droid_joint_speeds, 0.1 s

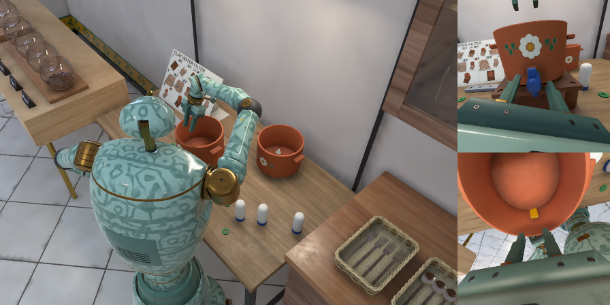R joints 116 7 -105 75 -80 95 67, 477 39 305, -28 20 -94, -56 -83 -1, 36. L joints 41 54 -99 124 -63 -65 -67, 385 100 146, 83 -56 0, -53 -78 -34, 52. Torso joints 274. Base. Camera -667 -493 1429, 66 20 -72, 28 -96 -1

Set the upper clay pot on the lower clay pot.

[0.03, -0.02, -0.08, -0.45, -0.26, -0.19, -0.76, 0.68, -0.31, 0.41, -0.17, 0.21, -0.48, -0.23, 0.28, 0.53, 0.000, 0.000, 0.000, 0.00]
